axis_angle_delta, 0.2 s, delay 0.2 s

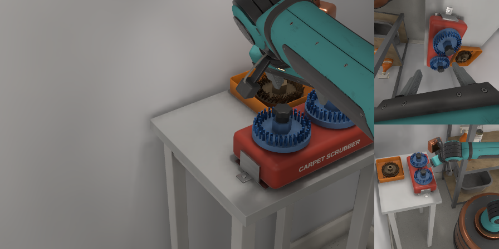R 489 -172 216, 21 -49 -85, 92 40 0, 75. Camera -140 375 753, 71 -37 -60, -49 -87 -3

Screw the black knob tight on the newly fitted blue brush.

done
